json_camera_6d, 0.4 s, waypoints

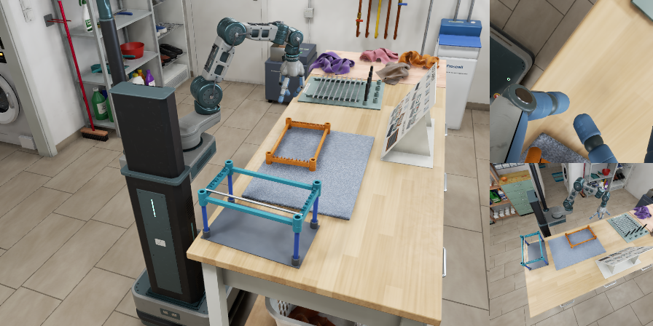R 215 -323 1988, 4 84 54, 88 23 -41, 14, tips 0 -16 158, 124 0 138, 0 17 157, -124 0 138. Base. Camera 1812, -4 -84 -55
{"arm": {"position": [0.215, -0.323, 1.988], "rotation": [0.473, -0.493, 0.730, 0.880, 0.231, -0.414], "gripper": 0.014, "thumb": [0.000, -0.016, 0.158], "index": [0.124, 0.000, 0.138], "middle": [0.000, 0.017, 0.157], "ring": [-0.124, 0.000, 0.138]}, "base": [0.000, 0.000, 0.000]}

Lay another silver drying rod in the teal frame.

{"arm": {"position": [0.252, -0.360, 2.104], "rotation": [0.284, -0.538, 0.794, 0.958, 0.125, -0.258], "gripper": 0.014, "thumb": [0.000, -0.016, 0.158], "index": [0.124, 0.000, 0.138], "middle": [0.000, 0.017, 0.157], "ring": [-0.124, 0.000, 0.138]}, "base": [0.002, 0.000, 0.000]}
